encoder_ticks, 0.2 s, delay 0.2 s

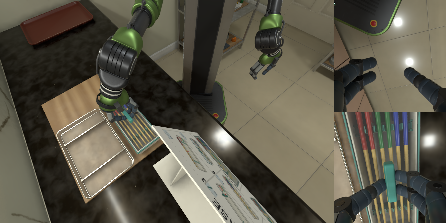R joints 12 3 88 -23 -65 -137, 506 -342 271, -6 6 -100, -64 76 9, 8, tips 0 -12 143, 12 13 146, -12 13 146. L joints -12 -29 85 -34 -82 -46, 173 264 109, 0 1 -100, -34 94 0, 40, tips 0 29 146, 12 -28 147, -12 -28 147. Torso joints 807. Base. Camera 780 -158 773, -50 -7 -86, -3 100 -6
2181,2087,3053,1783,1306,489,8,0,-12,143,12,13,146,-12,13,146,1913,1723,3017,1663,1114,1529,40,0,29,146,12,-28,147,-12,-28,147,807,0,0,2048

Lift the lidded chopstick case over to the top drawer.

2178,2085,3062,1784,1298,488,0,0,10,132,12,-7,137,-12,-6,138,1913,1723,3016,1663,1115,1529,40,0,29,145,12,-27,147,-12,-27,147,807,0,0,2048
